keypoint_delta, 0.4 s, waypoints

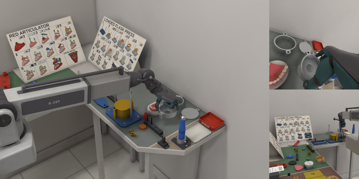R 152 1105 1407, 0 100 0, 100 0 -1, 52, tips 15 -2 122, 16 98 120, 7 32 75, -8 29 68, -16 31 58. Base. Camera 2029, -1 57 82, 100 1 0

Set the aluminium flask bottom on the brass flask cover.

R480397504516499501486499500t501531499i501473503m500500497r500500496l500500499 B500500500
